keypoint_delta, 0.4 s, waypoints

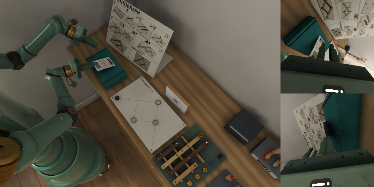R -317 849 590, 84 29 46, -24 96 -17, 0. L -296 784 674, 72 69 -6, 68 -72 -14, 14. Base. Camera 955, -5 90 43, 100 6 0

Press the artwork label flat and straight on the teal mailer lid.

R503517501499498501502490503 L553526489471527478492503487
